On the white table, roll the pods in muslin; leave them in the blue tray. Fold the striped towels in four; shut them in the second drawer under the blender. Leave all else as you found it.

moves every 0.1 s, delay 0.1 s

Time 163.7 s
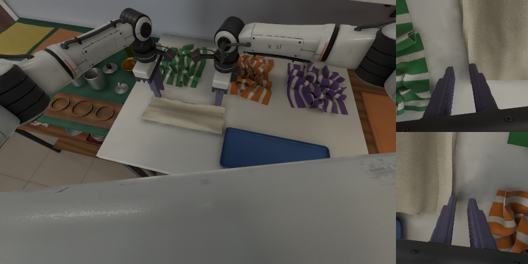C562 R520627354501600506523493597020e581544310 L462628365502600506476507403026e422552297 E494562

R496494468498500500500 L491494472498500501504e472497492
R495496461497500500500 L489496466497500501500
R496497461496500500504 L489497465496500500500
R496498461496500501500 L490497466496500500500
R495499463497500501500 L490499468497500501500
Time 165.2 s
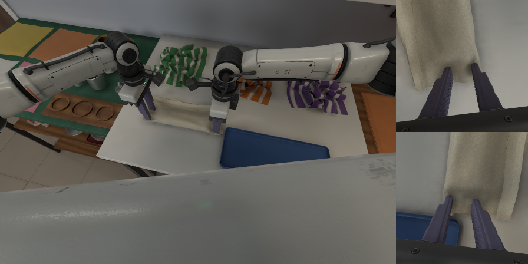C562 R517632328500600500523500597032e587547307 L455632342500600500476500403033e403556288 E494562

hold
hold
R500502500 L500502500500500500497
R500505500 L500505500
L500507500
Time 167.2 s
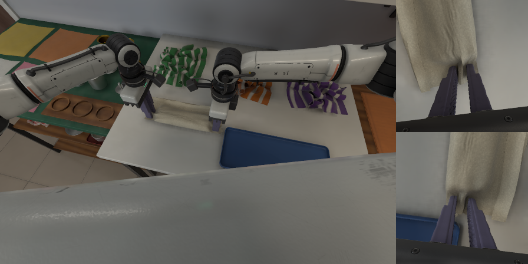C561 R517633328500600500523500597019e587548308 L455633342500600500476500403017e404557288 E494562

R501503500500500500491 L499505499499500500494
R501503500500500500491
hold
R502504500
R502504500500500499497 L498504499500500500496
hold
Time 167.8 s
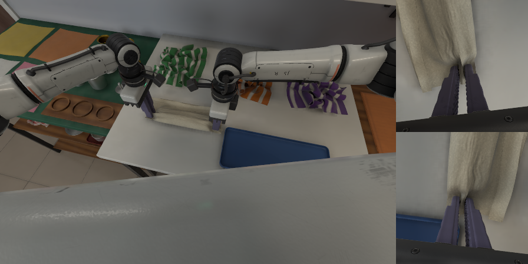C561 R517633328499600500523500597010e587548308 L455633342500600500476500403011e404557288 E494562

hold
hold
hold
hold
hold
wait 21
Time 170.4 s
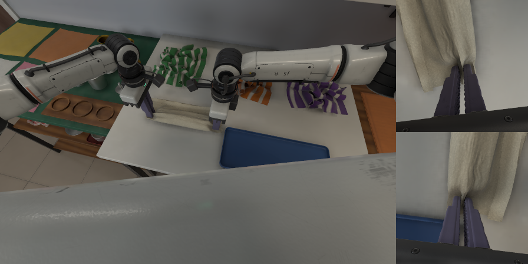C561 R517633328500600500523500597007e587548308 L455633342501600500476501403008e403557288 E494562

hold
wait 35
R502502500 L498501499
R502498500 L498498499499500501500
R501496500 L499496500
R500494500 L500494501
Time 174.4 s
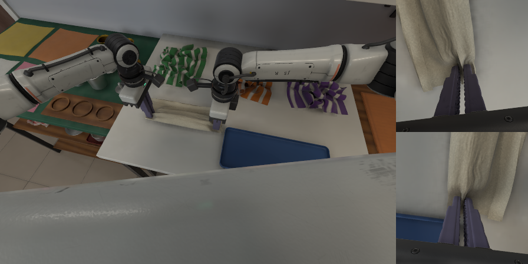C562 R517632328500600500523500597007e587548307 L455632342500600500476500403007e403556288 E494562

R500492500 L501492500
R500492500 L500492500500499501500
R499492500 L500492500
R499492500 L501492500
R499492500499500500500 L500492500
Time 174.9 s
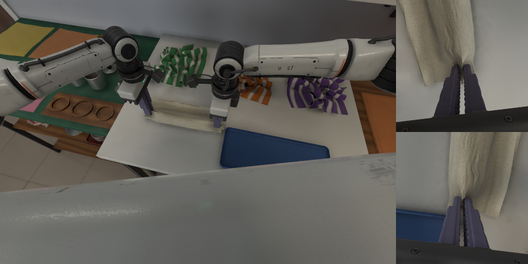C562 R517628328500600500523500597006e588546308 L455628342499600500477500403007e403555288 E494562

R500493500 L500493500
R500495501 L500495500
R500496500 L500496500
R500497500
hold
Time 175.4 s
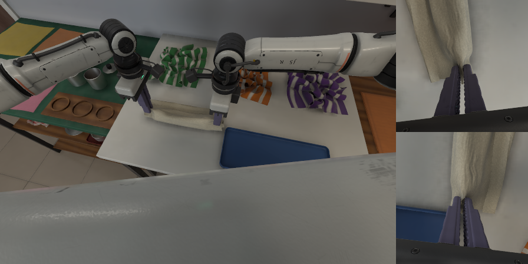C562 R517625328500600499523501597006e588544308 L455625342499600500477500403007e403553288 E494562

L500500500
hold
R500501500
R500503502 L501502502
R501505503 L501505504
R501506504501501500500 L501506504
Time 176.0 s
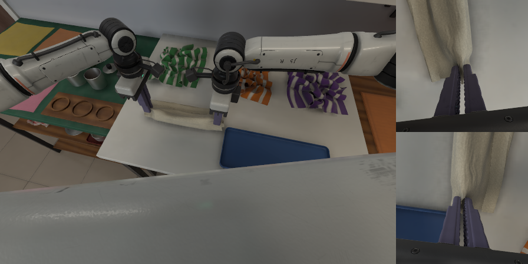C562 R517625328500600499523501597006e588544308 L455625342499600500477500403007e403553289 E494562

R501506504 L501505504
R501505504 L501505504500500499500
R501504504500500500514 L501505503500500499513
R501503504 L500503503
R500501503500500500526 L500501503500500500525
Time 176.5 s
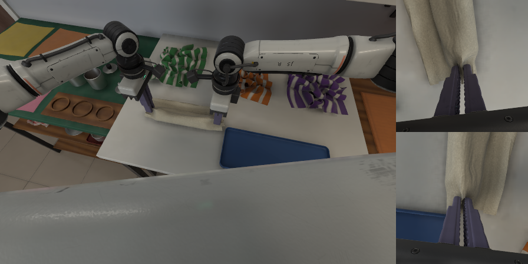C562 R517628330500600500524500597006e587546308 L456628344500600499477499403007e405554289 E494562

R500497501 L501497502
R501493501500500500526 L500493501500500500538
R502492501 L499492501
R501493500500500500518 L499493501500500500517
R500497497 L499496498
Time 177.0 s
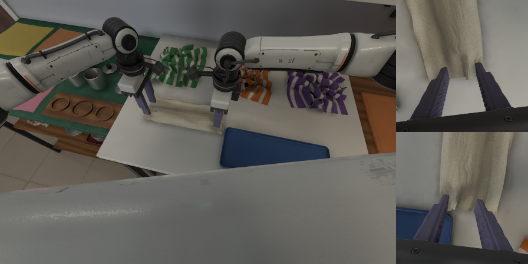C562 R518626331500600500524500597045e588545308 L456626345500600499477499403045e405554290 E494562

R499500494500500500517 L499500494500500500518
R498502492 L498502492
R498503493 L498503492
R499506496 L499506495
R500509499 L500509499
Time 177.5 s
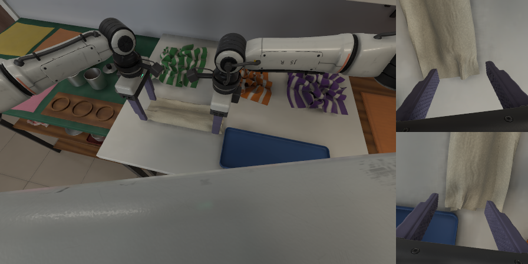C562 R517625329500600500524500597080e588545308 L455625342500600499477499403080e403554288 E494562

R500510500 L500510501
R500509500 L500509500
R500507500 L500508499
R500506500 L500507500
R500506500 L500506500
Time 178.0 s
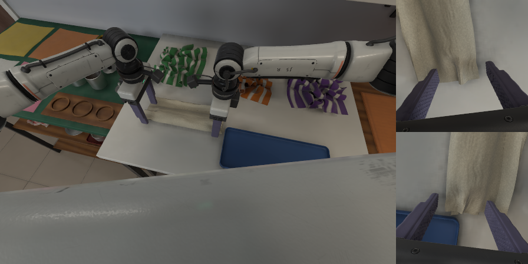C562 R517630328500600500524500597080e587547307 L455630342500600499477499403080e403556288 E494562

R500505500 L500504500
L500502500
hold
hold
hold
R500502500 L500502500
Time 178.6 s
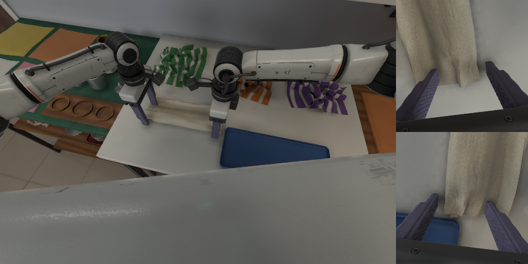C562 R517632328500600500524500597080e587548307 L455632342500600499477499403080e404557288 E494562

R500504500 L500503500
R500504500
R500502500 L500501500
R500502500
R500502500500500500491 L500502500500500500491
hold
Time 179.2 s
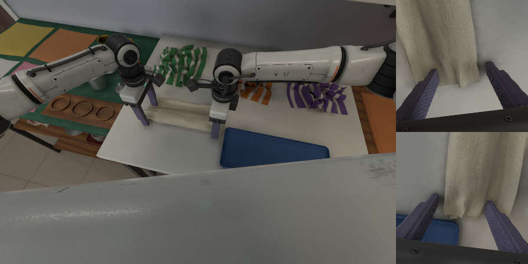C562 R517633328500600500524500597079e587549307 L455633342500600499477499403080e404557288 E494562

hold
R500501500
R500501499499500500491 L500501500500500500491
hold
R500501500500500500490 L500501499499500500491
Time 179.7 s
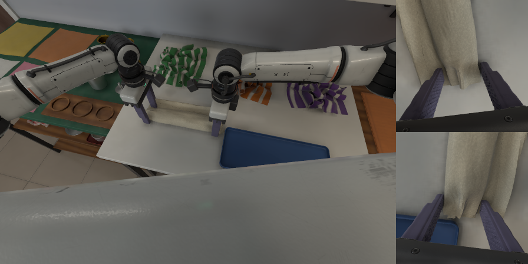C562 R517633328501600501524499597062e587549307 L455633342500600500477500403062e404557288 E494562

hold
hold
hold
R500501499499500500490 L500501500500500500490
R500501499499500500490
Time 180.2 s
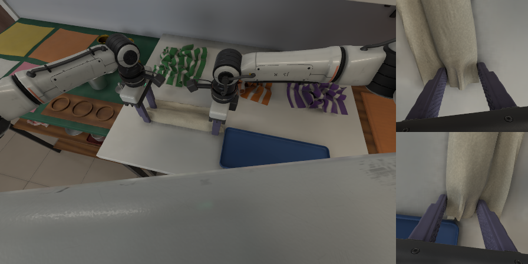C562 R517633328501600501524499597043e587549307 L455633342500600500477500403045e404557288 E494562

R500502500
hold
R500501500500500500490 L499501500499500500490
R500501500500500500490 L499501500499500500490
R500501500499500500490
hold
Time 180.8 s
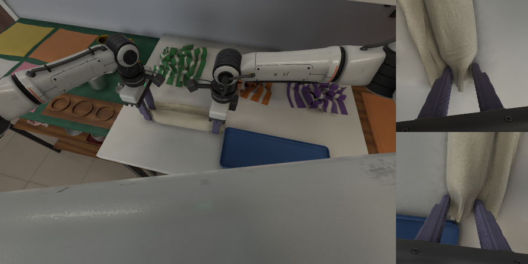C562 R517633328501600501524499597038e587549307 L455633342500600499477500403034e404557288 E494562

R500502500500500500503
hold
R501501500500500500490 L500501500500500500490
L500501500500500500490
R500501500 L500501500500500501490
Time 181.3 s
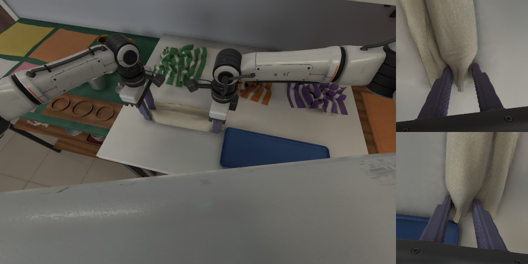C562 R517633328501600501524499597035e587549307 L455633342500600500477500403033e404557288 E494562

hold
L500501500500500500503
hold
R500501500499500500490 L500501500500500500490
R500501500499500500490 L500501500499500500490
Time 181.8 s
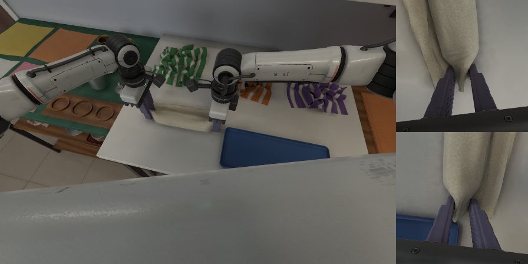C562 R517633328501600501524499597016e587549307 L455633342500600500477500403024e404557288 E494562

L500501500499500500490
L500501500500500500490
L499501500500500500504
hold
R500501499500500500492 L500501500500500500494
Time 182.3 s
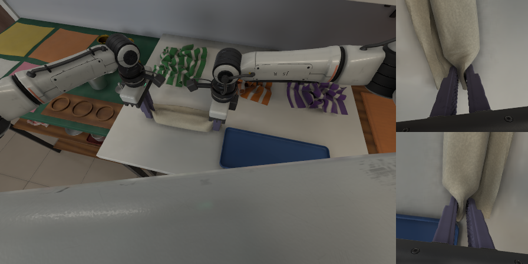C562 R517633328501600500524500597015e587549307 L455633342500600500477500403017e404557288 E494562

R500501499500500500492
R501501500500500500492
hold
L499502500500500500495
hold
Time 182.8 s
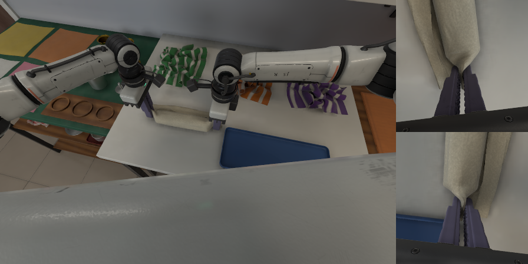C562 R517633328500600500524500597007e587549307 L455633342500600500476500403003e404557288 E494562

R500502500 L499501500
hold
hold
hold
hold
hold
L499502501
hold
hold
L499501500
hold
hold
hold
R500501500
hold
hold
R500502500
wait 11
R500501500
hold
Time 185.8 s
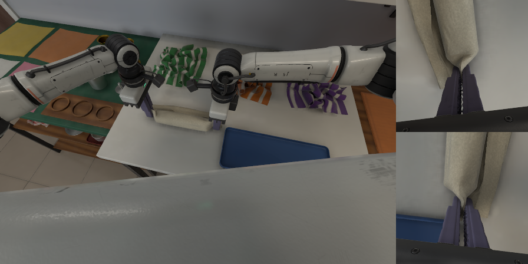C562 R517633328501600500524500597007e587549307 L455633342500600500477500403003e403557287 E494562

R500502500
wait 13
R501501500
hold
R500502500
hold
hold
hold
hold
hold
hold
hold
hold
hold
hold
hold
R500500500 L500500500
R500498500 L500497500
R500495500 L500495501
R500493500 L500494501
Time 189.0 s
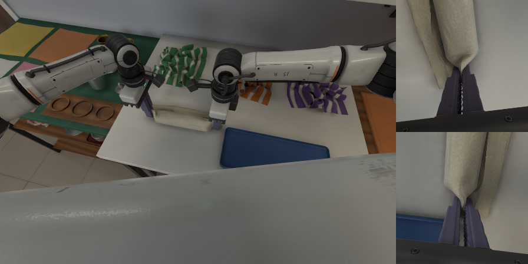C562 R517633328501600500524500597007e587548307 L455632342500600500477500403003e403557287 E494562

R500493500 L500493500
R500493501 L500492500
R500493501500499501500 L500492501
R499493500 L501493501
R499493500 L501494500499500501500
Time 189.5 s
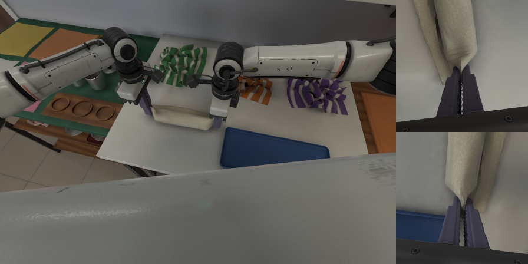C562 R517629328500600500524500597007e588547307 L455629342500600500477500403003e403556288 E494562

R500494500 L500494499
R500495500 L500495500500500500500
R500496500499500500500 L500496500
hold
R500499500 L500499500
